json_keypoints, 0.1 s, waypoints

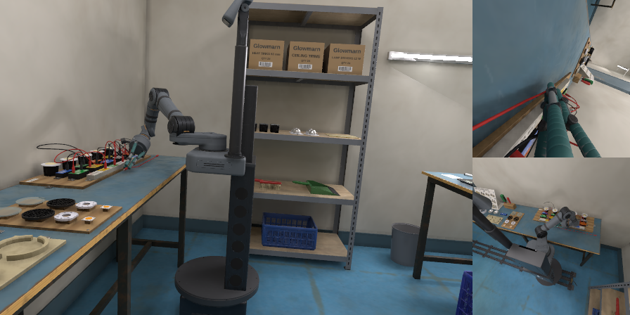R 478 18 794, 6 85 -52, -85 32 42, 10. Base. Camera -146 1584 1124, 5 -99 -16, -100 -6 6
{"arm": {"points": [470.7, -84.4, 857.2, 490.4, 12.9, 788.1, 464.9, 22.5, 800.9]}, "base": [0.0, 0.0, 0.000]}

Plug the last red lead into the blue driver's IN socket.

{"arm": {"points": [457.3, -77.8, 868.4, 474.2, 22.3, 803.7, 457.2, 28.8, 812.4]}, "base": [0.0, 0.7, 0.000]}
